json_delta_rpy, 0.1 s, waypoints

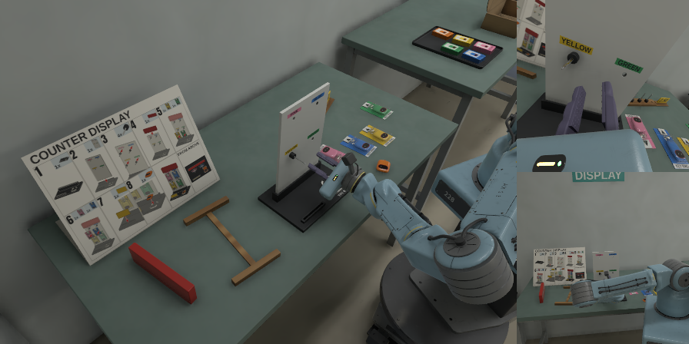R 432 -273 146, 42 -90 12, -79 -30 54, 26. Base. Camera 897 359 850, -29 -65 -70, -91 41 0

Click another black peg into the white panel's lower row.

{"arm": {"position": {"x": -42.4, "y": -24.8, "z": -12.6}, "rotation": {"roll": 7.0, "pitch": 4.9, "yaw": -3.5}}, "base": {"forward": -0.2, "left": -0.1, "turn_left": 0.0}}
